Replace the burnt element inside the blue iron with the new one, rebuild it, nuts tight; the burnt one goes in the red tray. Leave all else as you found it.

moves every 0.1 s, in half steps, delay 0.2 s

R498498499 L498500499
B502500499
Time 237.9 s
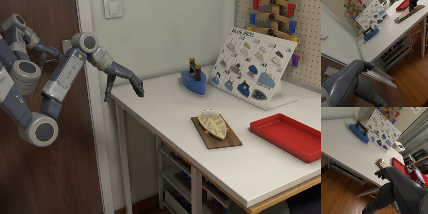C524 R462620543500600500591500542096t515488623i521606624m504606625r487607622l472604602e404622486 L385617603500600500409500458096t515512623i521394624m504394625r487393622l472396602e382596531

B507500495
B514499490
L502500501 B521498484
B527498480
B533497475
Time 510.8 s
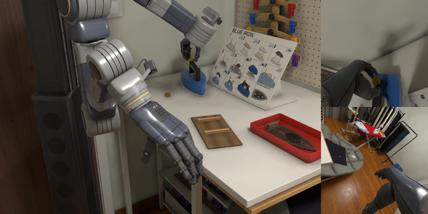C524 R502602403500600500588500452096t515488623i521606624m504606625r487607622l472604602e456603464 L531624664500600499577499436030t515476625i523431626m506431626r490460566l479461560e532571571

L496496501502458501500
hold
L499498496498500499500
hold
hold
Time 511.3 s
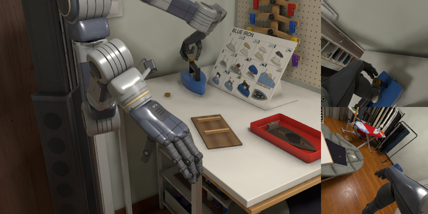C524 R502602403500600500588500452096t515488623i521606624m504606625r487607622l472604602e456603464 L531624665500600500599500489030t515476625i523431626m506431626r490460566l479461560e534562587

hold
hold
L498502499
hold
hold
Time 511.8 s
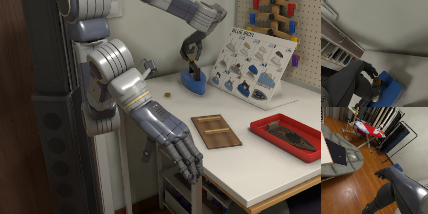C524 R502602403500600500588500452096t515488623i521606624m504606625r487607622l472604602e456603464 L531624665500600499599500489030t515476625i523431626m506431626r490460566l479461560e534562588

hold
Lt500494500i500506500m500506500
L498500499500502500500
Lt500494500i500506500m500506500
L498498499501504498500t500495500i500501500m500506500
L498498499501504498500t500495499i500504499m500503499
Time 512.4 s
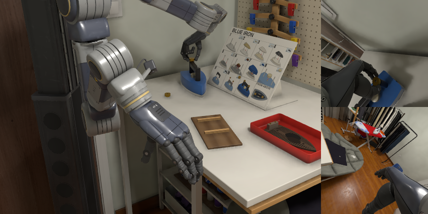C524 R502602403500600500588500452096t515488623i521606624m504606625r487607622l472604602e456603464 L531625665500600499599500488022t515472625i524435626m506435626r490460566l479461560e533562588

L500500500500506500500t501487496i499508498m500506497r500499498l500500498
L500500500500512500500t501484495i499509497m500507496r500500497l501500497
L497500501500522500500e503506476
L497500501500554500500t501486496r500500497l501499497
L498500499501588498500t501485495m500507497r500500497
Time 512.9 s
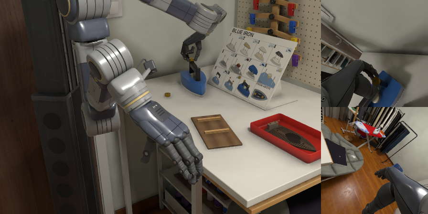C524 R502602403500600500588500452096t515488623i521606624m504606625r487607622l472604602e456603464 L531625665500600499598500480018t515470624i524436625m506437625r490460564l479461557e534563586

L498500499501602498500t502483494i498508497m500509496l500500498e483544407
L498500499500604500500t502481493i498509497r500500497l500500498
L498500499502600501500t502480493i498510497m500510496l500500498e458554447
L500500500502596501500r500499497l500499498
L499498502502594501500l500499498
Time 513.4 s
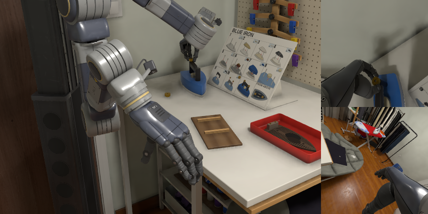C524 R502602402500600500588500452096t515488623i521606624m504606625r487607622l472604602e456603464 L531625665500600499550499413017t516469624i524436625m506437625r490460560l479460554e531572566

L499498502500592500500
L499498502500594500500r499499498
L499498502501600498500
L500498500499604497500l500499499
L500498500499606497500
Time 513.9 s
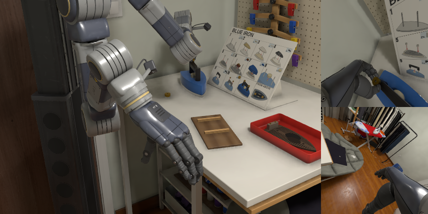C524 R502602402500600500588500452096t515488623i521606624m504606625r487607622l472604602e456603464 L531625665499600500463500407017t516470624i524437625m506438625r490459557l479459552e518585565

L502498501499608497500t500480493r500498499e488492593
L502498501499608497500
L502498501499606497500
L500498500498606499500e488464599
L500496500498608499500
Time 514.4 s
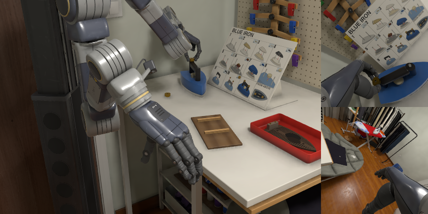C524 R501602403500600500588500452096t515488623i521606624m504606625r487607622l472604602e456603464 L531625665499600501402500481017t516470624i524437625m506438625r490457556l478458551e511587587

L500496500498608499500
L496496499498586499500
L494496498500542500500t499479493m500507497
L496496499500512500500
hold
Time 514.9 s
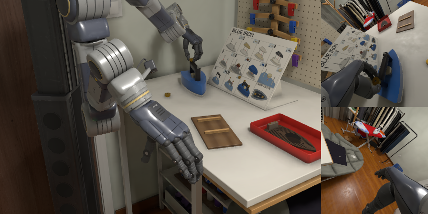C524 R502602403500600500588500452096t515488623i521606624m504606625r487607622l472604602e456603463 L531625665500600500423500564017t516470624i524437625m506438625r490457556l478458551e507577610

hold
L496496499500498500500t500489497i499505499m500505498
L497496497500496500500t500499500i500501500m500501500
L499496497500494500500t500502500i500499500m500499500
L499496497500490500500t501503500i500498500m500498500
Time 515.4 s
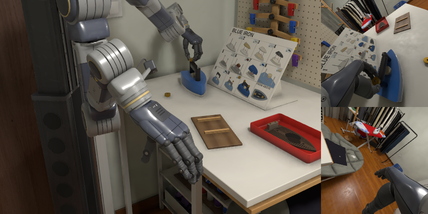C524 R502602403500600500588500452096t515488623i521606624m504606625r487607622l472604602e456603463 L531625665500600501424500565018t515470624i524436626m505437625r490457556l478458551e506577611

L496496499500480500500t500503500i500496500m500497500
L496498499500464500500t500503500i500496500m500496500
L499498497500436500500e517524451
L499498497500410500500r500502502l500501502
L497500497500400500500t500501500m500499500r500501504l500501503
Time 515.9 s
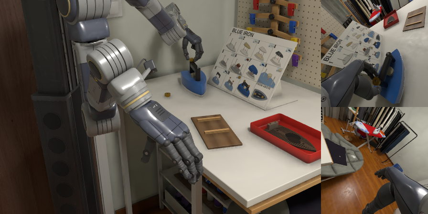C524 R502602403500600500588500452096t515488623i521606624m504606625r487607622l472604602e456603463 L531624665500600500411500545027t516474624i524432626m505433626r490457556l478458551e507579608

L497500497500398500500m501499500r500503505l501503504e516534409
L498498499500398500500r500501506l501501505
L498498499500398500500r500500504
L498498499500396500500r500500504l500500503e509510411
L498498499500398500500
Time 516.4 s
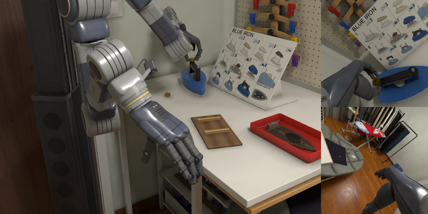C524 R502602403500600500588500452096t515488623i521606624m504606625r487607622l472604602e456603464 L531625665500600500412500453029t515475624i524431626m506431626r490460562l479461556e512588584

L501498498500400500500r500500502l500500502
L500498500500402500500r500500502e546466447
L500500500499404502500r500500501
L503502499499406502500
L503500499499406502500
